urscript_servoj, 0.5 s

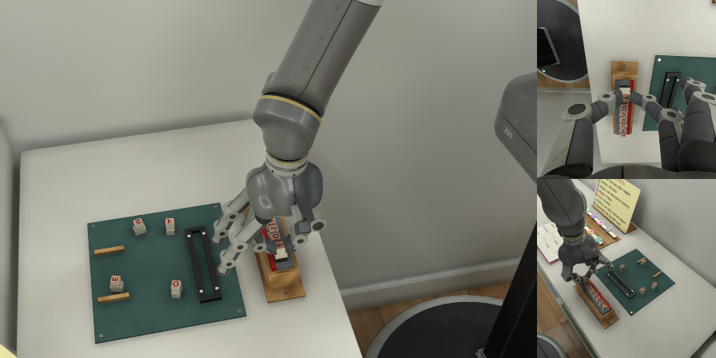R joints 5 37 -11 125 19 20 -34, 480 -110 94, 4 0 -100, 99 -13 4, 9, tips 0 -18 175, 30 95 176, 0 14 177, -30 95 176. Torso joints 861. Camera 749 579 1001, -24 -65 -72, -94 33 1
servoj([0.0797, 0.6541, -0.1978, 2.1811, 0.3377, 0.3533, -0.5990])
rq_move(241)
set_thumb([0.000, -0.018, 0.175])
set_index([0.030, 0.095, 0.176])
set_middle([0.000, 0.014, 0.177])
set_ring([-0.030, 0.095, 0.176])
set_torso([0.861])

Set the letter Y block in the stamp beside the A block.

servoj([0.0955, 0.6814, -0.1797, 2.1741, 0.3529, 0.3259, -0.6007])
rq_move(255)
set_thumb([0.000, -0.007, 0.171])
set_middle([0.000, 0.000, 0.172])
